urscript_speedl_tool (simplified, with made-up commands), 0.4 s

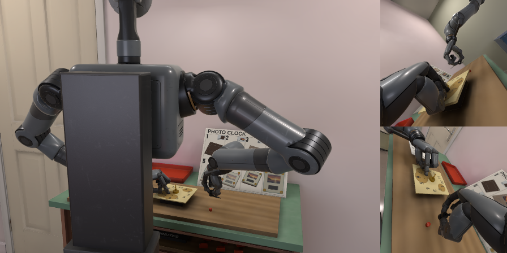R 90 505 1121, 0 100 1, -45 -1 89, 2, tips 16 33 107, 25 57 109, 6 45 64, -14 43 57. L -89 528 1192, 69 72 5, -72 69 -5, 0, tips 23 -44 81, 23 -47 124, 6 -44 75, -13 -40 67. Base. Camera 1406, 0 21 98, 100 -1 0

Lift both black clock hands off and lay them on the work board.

right: speedl(in_tool([-0.097, -0.147, 0.059, 0.01, -0.01, -0.09]), a=5)
right: rq_move(255)
right: set_thumb([0.000, 0.000, 0.000])
right: set_index([0.000, 0.000, 0.000])
right: set_middle([0.000, 0.000, 0.000])
right: set_ring([0.000, 0.000, 0.000])
left: speedl(in_tool([0.000, 0.000, 0.000, 0.00, 0.00, 0.00]), a=5)
left: rq_move(255)
left: set_thumb([0.000, 0.000, 0.000])
left: set_index([0.000, 0.000, 0.000])
left: set_middle([0.000, 0.000, 0.000])
left: set_ring([0.000, 0.000, 0.000])
set_base([0.000, 0.000, 0.000])
